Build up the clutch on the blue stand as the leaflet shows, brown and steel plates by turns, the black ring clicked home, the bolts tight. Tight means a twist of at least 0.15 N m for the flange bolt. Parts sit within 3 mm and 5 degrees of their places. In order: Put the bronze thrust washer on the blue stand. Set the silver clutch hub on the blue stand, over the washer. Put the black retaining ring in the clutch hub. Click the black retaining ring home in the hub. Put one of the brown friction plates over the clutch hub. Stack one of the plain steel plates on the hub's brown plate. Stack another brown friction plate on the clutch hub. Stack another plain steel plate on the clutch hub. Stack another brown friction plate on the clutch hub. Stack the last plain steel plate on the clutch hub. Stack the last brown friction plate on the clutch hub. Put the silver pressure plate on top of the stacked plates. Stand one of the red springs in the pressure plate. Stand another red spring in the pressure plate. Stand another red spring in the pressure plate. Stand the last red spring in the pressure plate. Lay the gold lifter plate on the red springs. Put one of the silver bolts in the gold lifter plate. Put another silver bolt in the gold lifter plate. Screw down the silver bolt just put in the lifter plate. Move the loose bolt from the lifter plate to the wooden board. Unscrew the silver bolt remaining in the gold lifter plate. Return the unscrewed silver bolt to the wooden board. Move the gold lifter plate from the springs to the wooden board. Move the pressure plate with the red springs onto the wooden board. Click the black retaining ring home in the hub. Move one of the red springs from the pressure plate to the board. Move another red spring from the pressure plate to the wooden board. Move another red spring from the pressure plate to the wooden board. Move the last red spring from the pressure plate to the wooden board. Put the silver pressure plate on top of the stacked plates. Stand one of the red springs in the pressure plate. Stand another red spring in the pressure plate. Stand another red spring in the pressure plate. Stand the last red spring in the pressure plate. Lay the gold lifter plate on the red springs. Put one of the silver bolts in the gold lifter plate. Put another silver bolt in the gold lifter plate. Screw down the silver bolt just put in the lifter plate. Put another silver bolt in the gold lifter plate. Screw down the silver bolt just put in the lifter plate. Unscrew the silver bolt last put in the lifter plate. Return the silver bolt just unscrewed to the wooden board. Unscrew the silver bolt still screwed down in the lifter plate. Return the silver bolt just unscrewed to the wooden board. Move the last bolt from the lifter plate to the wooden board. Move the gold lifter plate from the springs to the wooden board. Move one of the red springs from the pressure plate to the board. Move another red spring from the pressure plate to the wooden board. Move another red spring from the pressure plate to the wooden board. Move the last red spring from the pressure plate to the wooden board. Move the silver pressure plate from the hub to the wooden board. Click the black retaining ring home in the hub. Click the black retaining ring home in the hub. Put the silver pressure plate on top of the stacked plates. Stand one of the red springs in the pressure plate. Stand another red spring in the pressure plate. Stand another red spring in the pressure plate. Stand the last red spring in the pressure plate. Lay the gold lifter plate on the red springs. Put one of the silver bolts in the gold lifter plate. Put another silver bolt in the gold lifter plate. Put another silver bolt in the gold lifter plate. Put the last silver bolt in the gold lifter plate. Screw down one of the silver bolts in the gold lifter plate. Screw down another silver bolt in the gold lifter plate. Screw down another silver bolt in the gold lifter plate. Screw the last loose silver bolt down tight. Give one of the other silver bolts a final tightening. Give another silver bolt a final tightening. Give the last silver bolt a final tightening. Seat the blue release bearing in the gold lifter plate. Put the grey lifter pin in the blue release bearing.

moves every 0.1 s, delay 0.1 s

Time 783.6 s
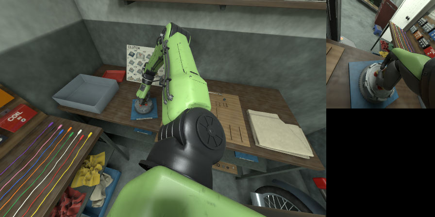C552 R473642373500600504442504418002t519534605i518559608m507544570r490541562e513540355 E434552

Rt499507497
Rt498508497
hold
Rt498508496i502491495
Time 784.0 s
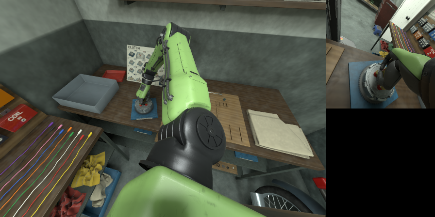C552 R473642373500600504442504418000t518536606i519557609m507544570r490541562e513540355 E434552

Rt498509496i502491496
Rt498509496i502491496
Rt499510496i500491496
hold
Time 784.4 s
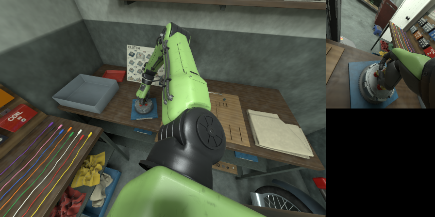C552 R473642373500600504442504418000t514537606i523555609m507544570r490541562e513540355 E434552

Ri498492496
Rt496500499i503499499
Rt494499499i504502500
Rt496498499
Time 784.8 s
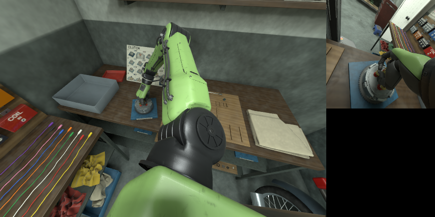C552 R473642373500600504442504418000t512537607i525555609m507544570r490541562e513540355 E434552

Rt501497499i499505500
Rt507496500i494505500
Rt510497500i491504500
Rt508499500i493501500
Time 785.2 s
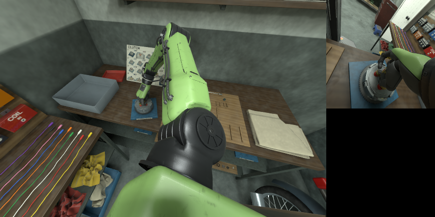C552 R473642373500600504442504418002t511535605i525559608m507544570r490541562e513540355 E434552

Rt505502499i497496499
Rt502506498i500492497
Rt500508498i501490497
Rt498507498
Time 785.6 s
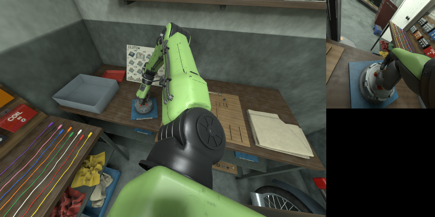C552 R473642373500600504442504418000t519535605i519558608m507544570r490541562e513540355 E434552

Ri501492497
Rt498508497i502492496
hold
Rt498508496i503491496
